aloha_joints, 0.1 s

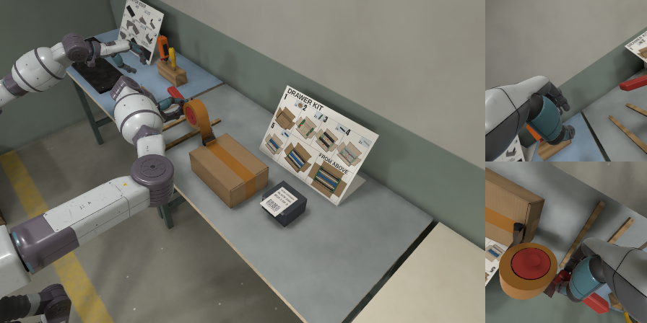R joints 113 -1 -84 78 35 -85 -94, 884 229 196, 99 -8 -11, -10 9 -99, 14, tips 28 38 153, 28 74 154, 6 71 153. L joints 70 68 -20 101 58 -48 18, 837 511 273, 50 -4 -86, -86 7 -50, 36, tips 21 -30 153, 30 -86 155, 5 -86 154. Torso joints 389. Base. Camera 361 -809 1009, 44 55 -71, 78 -63 0
[1.219, 1.180, -0.353, 1.756, 1.004, -0.837, 0.314, 0.30, 0.021, -0.030, 0.153, 0.030, -0.086, 0.155, 0.005, -0.086, 0.154, 1.970, -0.018, -1.465, 1.362, 0.614, -1.484, -1.647, 0.12, 0.028, 0.038, 0.153, 0.028, 0.074, 0.154, 0.006, 0.071, 0.153, 0.389, 0.000, 0.000, 0.000]

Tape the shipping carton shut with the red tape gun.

[1.218, 1.180, -0.353, 1.757, 1.004, -0.837, 0.315, 0.31, 0.021, -0.030, 0.153, 0.030, -0.086, 0.154, 0.005, -0.086, 0.154, 1.970, -0.020, -1.465, 1.361, 0.614, -1.485, -1.646, 0.00, 0.034, 0.076, 0.137, 0.029, 0.053, 0.145, 0.007, 0.058, 0.146, 0.389, 0.000, 0.000, 0.000]
